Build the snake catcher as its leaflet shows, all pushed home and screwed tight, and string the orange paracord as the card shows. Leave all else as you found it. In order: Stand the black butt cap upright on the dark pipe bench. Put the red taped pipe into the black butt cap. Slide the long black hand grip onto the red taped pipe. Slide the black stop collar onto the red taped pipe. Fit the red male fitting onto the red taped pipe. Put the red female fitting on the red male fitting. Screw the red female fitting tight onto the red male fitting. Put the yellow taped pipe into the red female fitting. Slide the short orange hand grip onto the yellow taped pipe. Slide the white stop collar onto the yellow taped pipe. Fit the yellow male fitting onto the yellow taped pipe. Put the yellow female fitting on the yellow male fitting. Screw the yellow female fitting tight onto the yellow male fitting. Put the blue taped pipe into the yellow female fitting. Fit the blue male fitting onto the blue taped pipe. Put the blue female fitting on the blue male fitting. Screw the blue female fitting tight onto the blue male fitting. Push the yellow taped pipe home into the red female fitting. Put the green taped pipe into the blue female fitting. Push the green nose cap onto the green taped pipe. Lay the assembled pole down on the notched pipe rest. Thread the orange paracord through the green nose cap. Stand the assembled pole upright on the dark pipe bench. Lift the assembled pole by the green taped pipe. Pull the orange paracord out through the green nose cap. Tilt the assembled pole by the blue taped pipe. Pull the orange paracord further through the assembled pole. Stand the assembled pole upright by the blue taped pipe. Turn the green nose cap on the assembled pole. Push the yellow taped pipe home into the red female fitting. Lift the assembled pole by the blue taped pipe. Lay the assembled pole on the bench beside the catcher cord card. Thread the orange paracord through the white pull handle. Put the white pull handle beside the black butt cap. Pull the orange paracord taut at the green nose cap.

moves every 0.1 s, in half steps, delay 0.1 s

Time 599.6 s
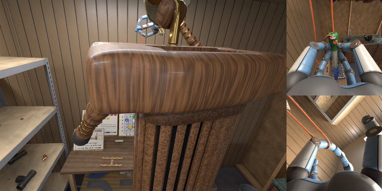C523 R489485522407534490466406496000t500493663i615500677m500507663r385500677e627535524 L495612518600497505502433426025t500523677i522496677m503478677r477503677e414642414

hold
hold
hold
hold
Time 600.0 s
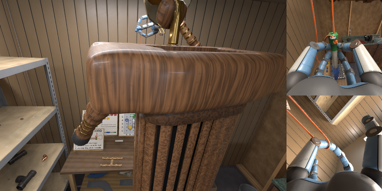C523 R489485522407534490466406496000t500493663i615500677m500507663r385500677e627535524 L495612518600497505502433426025t500523677i522496677m503478677r477503677e414642414

hold
hold
hold
hold
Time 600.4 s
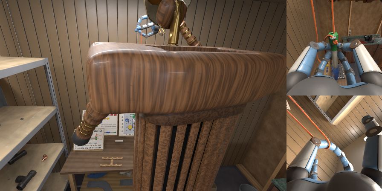C523 R489485522407534490466406496000t500493663i615500677m500507663r385500677e627535524 L495612518600497505502433426025t500523677i522496677m503478677r477503677e414642414

hold
hold
R500500496
R500506496
R498514495
